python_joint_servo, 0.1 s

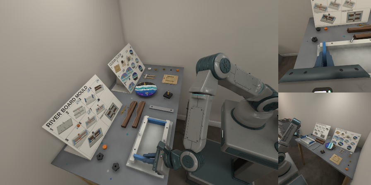R joints -25 52 47 104 67 -67 127, 510 457 79, 81 10 -58, 12 -99 -1, 11. Torso joints 520. Base. Camera 384 656 704, 38 -65 -66, -90 -43 -9
arm.servo_j([-0.432, 0.901, 0.813, 1.813, 1.173, -1.168, 2.214])
arm.gripper.move(0.011)
torso.move(0.520)
base.move(0.000, 0.000, 0.000)

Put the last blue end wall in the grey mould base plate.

arm.servo_j([-0.437, 0.912, 0.806, 1.813, 1.162, -1.170, 2.224])
arm.gripper.move(0.000)
